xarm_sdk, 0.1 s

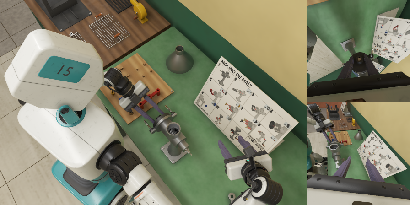R 341 -468 1156, 49 59 -64, 77 -64 0, 60. L 321 -146 1002, 11 -70 -70, 90 -23 37, 42. Base. Camera -42 -536 2096, 33 36 -88, 62 -78 -9
right.set_servo_cartesian([340.8, -467.9, 1156.4, -179.7, -50.1, 49.9])
right.set_gripper_position(398)
left.set_servo_cartesian([320.7, -146.1, 1001.9, 152.1, 37.5, 57.6])
left.set_gripper_position(279)
base.move(0.0, 0.0, 0.0)

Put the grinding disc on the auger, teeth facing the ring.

right.set_servo_cartesian([340.9, -467.5, 1156.7, -179.7, -50.0, 49.9])
left.set_servo_cartesian([330.9, -114.3, 999.9, 151.4, 36.0, 56.2])
